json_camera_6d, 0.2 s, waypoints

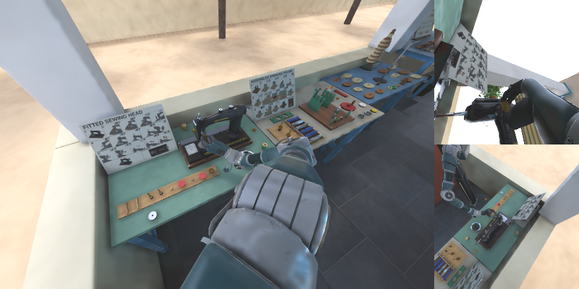R -59 -37 825, -48 -69 53, -75 2 -66, 17, tips 15 31 124, 24 62 125, 7 64 125, -10 43 56, -22 42 51. Base. Head -57 50. Camera 796, 0 -64 -77
{"arm": {"position": [-0.059, -0.037, 0.825], "rotation": [-0.444, 0.721, 0.532, -0.754, 0.020, -0.657], "gripper": 0.017, "thumb": [0.015, 0.031, 0.124], "index": [0.024, 0.062, 0.125], "middle": [0.007, 0.064, 0.125], "ring": [-0.010, 0.043, 0.056], "little": [-0.022, 0.042, 0.051]}, "base": [0.000, 0.000, 0.000], "head": [-0.990, 0.875]}

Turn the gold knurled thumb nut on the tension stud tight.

{"arm": {"position": [-0.058, -0.037, 0.823], "rotation": [-0.443, 0.722, 0.532, -0.754, 0.020, -0.656], "gripper": 0.002, "thumb": [0.017, 0.060, 0.112], "index": [0.021, 0.049, 0.120], "middle": [0.006, 0.052, 0.120], "ring": [-0.011, 0.043, 0.056], "little": [-0.021, 0.041, 0.051]}, "base": [0.000, 0.000, 0.000], "head": [-0.990, 0.875]}
